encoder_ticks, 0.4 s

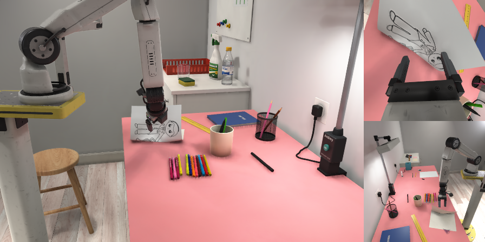R joints -35 54 122 115 38 -40, 366 310 91, -6 65 -76, 64 61 47, 68. Camera 529 -781 502, -6 94 -35, 100 7 1
1648,2658,3434,3352,2484,1597,68

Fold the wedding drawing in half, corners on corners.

1616,2663,3381,3225,2421,2071,68
